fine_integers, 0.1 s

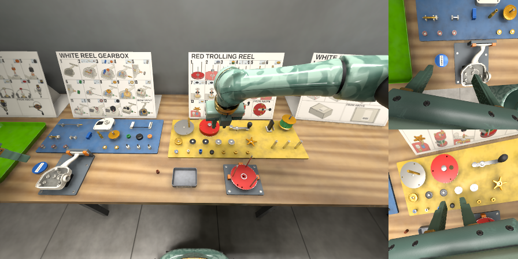R 526 -88 148, 26 1 -97, 5 -100 1, 28. L 399 563 150, 26 -7 -96, -27 -96 0, 82. Base. Head 0 50. Camera 153 1 565, 64 0 -77, 0 -100 0
52589,-8825,14832,-31134,-761,-4085,2771,39906,56309,14976,30459,-4164,4114,8184,0,0,0,14,8710

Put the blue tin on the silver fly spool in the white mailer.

52605,-8909,14815,-31121,-760,-4081,2771,39909,56250,15017,30470,-4167,4107,8184,-255,1445,39,43,8704
